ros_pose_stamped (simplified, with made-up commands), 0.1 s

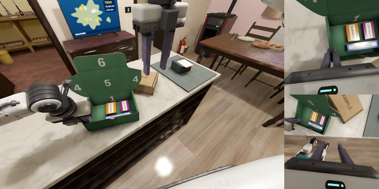R 437 -138 1156, 0 0 -100, 25 -97 0, 56. L 454 172 906, 29 -1 -96, 0 -100 1, 9. Base. Head -14 46. Camera 148 -20 1344, 68 -17 -72, -25 -97 0
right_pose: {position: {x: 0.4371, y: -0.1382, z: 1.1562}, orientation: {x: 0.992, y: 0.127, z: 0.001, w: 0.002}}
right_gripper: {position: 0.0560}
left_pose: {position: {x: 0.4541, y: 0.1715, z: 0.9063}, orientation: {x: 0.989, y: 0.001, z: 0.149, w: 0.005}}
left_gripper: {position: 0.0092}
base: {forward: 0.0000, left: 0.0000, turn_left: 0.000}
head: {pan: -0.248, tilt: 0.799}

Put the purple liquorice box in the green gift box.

right_pose: {position: {x: 0.4371, y: -0.1381, z: 1.1565}, orientation: {x: 0.992, y: 0.127, z: 0.001, w: 0.002}}
left_pose: {position: {x: 0.4537, y: 0.1714, z: 0.9014}, orientation: {x: 0.989, y: 0.001, z: 0.149, w: 0.006}}
left_gripper: {position: 0.0352}
head: {pan: -0.245, tilt: 0.799}
